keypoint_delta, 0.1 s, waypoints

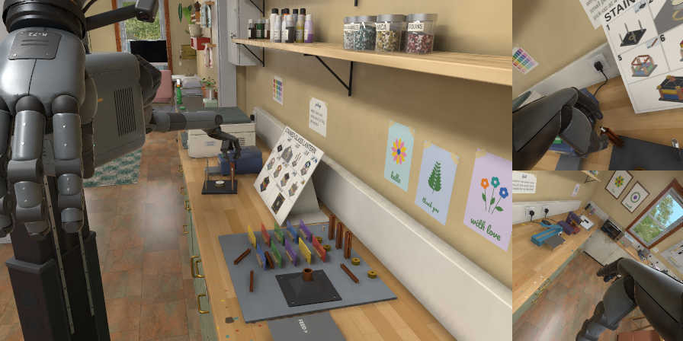R -161 130 334, -1 100 0, 19 0 -98, 96, tips 17 -13 122, 29 106 123, 6 107 125, -18 107 121. L -109 535 1739, 11 99 1, -74 9 -66, 28, tips 17 -24 123, 26 -69 124, 6 -69 124, -13 -41 67. Base. Camera 660, 0 32 95, 100 0 0

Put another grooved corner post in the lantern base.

R500500500500500500500500500t500500500 L501480502495500493501500499t500500500i500500500m500500500r500500500 B500500500
